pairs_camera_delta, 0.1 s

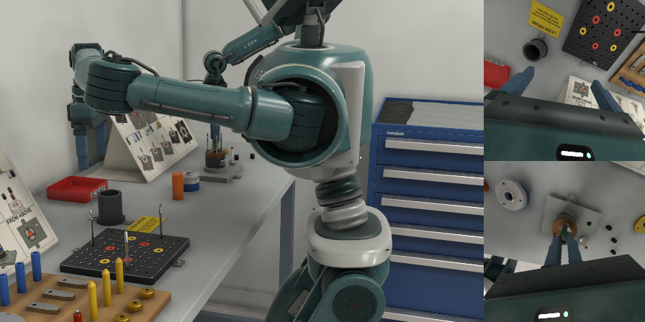R -76 -72 1849, -1 96 28, -23 -27 93, 13. L -319 -12 1396, -1 96 28, -10 28 -95, 110. Base. Camera 570, 1 -96 -28

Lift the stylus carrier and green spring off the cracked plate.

R: position x=+0 y=-16 z=-5 rotation rx=+0.1 ry=+0.0 rz=+0.0 grip=-13
